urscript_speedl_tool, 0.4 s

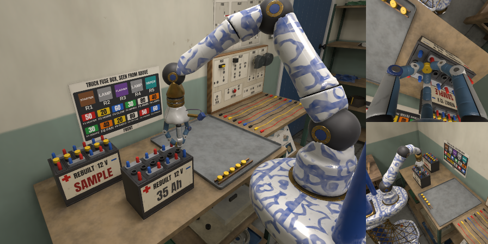R -35 438 715, 1 100 0, -77 0 -64, 17, tips 0 -16 145, 14 8 146, -14 8 146. Base. Camera 666, -2 45 90, 100 4 0

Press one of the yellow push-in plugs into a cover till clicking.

speedl(in_tool([-0.048, 0.221, 0.010, 0.00, 0.00, 0.00]), a=5)
rq_move(251)
set_thumb([0.000, 0.000, 0.000])
set_index([0.000, 0.000, 0.000])
set_middle([0.000, 0.000, 0.000])
set_base([0.000, 0.000, 0.000])
